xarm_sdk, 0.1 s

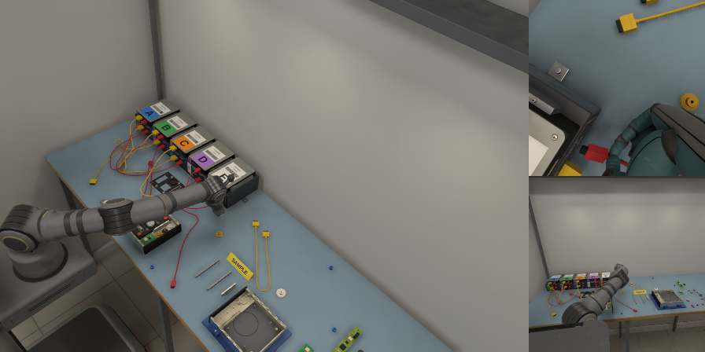R 614 -143 37, 33 76 -57, -7 -58 -81, 0, tips 13 31 91, 16 41 92, 6 37 54. Base. Camera -49 -870 1203, 55 43 -72, 69 -72 10
arm.set_servo_cartesian([613.8, -143.3, 36.6, -125.0, -8.0, -17.7])
arm.set_gripper_position(0)
arm.move_thumb(13.0, 30.6, 90.9)
arm.move_index(16.1, 41.4, 91.6)
arm.move_middle(5.5, 37.2, 54.3)
base.move(0.0, 0.0, 0.0)

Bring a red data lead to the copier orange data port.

arm.set_servo_cartesian([610.9, -143.4, 37.1, -127.8, -8.4, -18.8])
arm.set_gripper_position(4)
arm.move_thumb(15.0, 35.5, 88.3)
arm.move_index(17.2, 36.7, 88.8)
arm.move_middle(5.5, 37.1, 54.0)
base.move(0.0, 0.2, 0.0)
